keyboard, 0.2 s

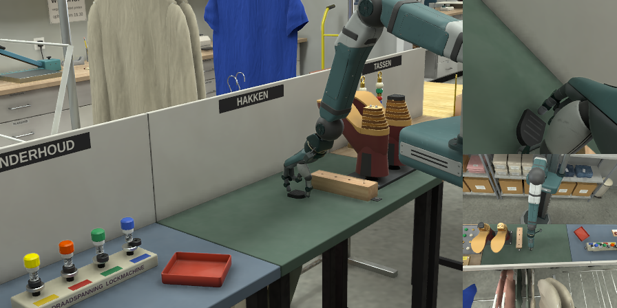R 169 621 1749, 4 100 5, -69 -1 72, 37, tips 15 11 124, 15 82 125, 7 44 74. Base. Camera 1440, -1 28 96, 100 4 0

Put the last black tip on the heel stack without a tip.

> f4 x6 thumb 0 2 0 index 0 -2 0
